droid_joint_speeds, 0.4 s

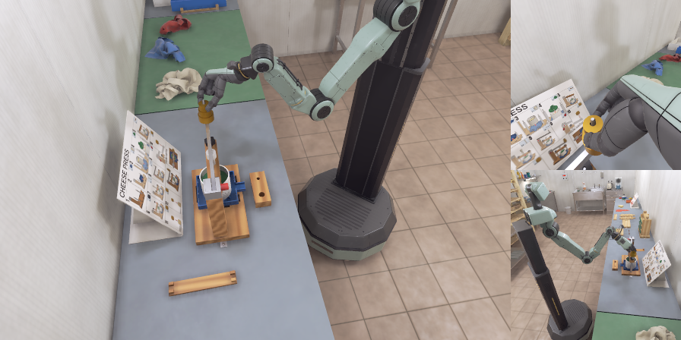R joints 32 34 112 -25 -98 73, 609 -421 1188, 61 -17 -77, -27 -96 -1, 15, tips 19 32 149, 20 80 150, 8 54 76, -14 52 68. Torso joints 698. Base. Camera 1307 311 1969, -53 -39 -75, -58 82 -3

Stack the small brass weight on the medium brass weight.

[0.00, -0.01, 0.00, 0.00, 0.00, 0.00, 0.84, -0.007, -0.074, 0.021, -0.012, 0.068, 0.018, 0.000, 0.000, 0.000, 0.000, 0.000, 0.000, 0.000, 0.000, 0.000, 0.000]
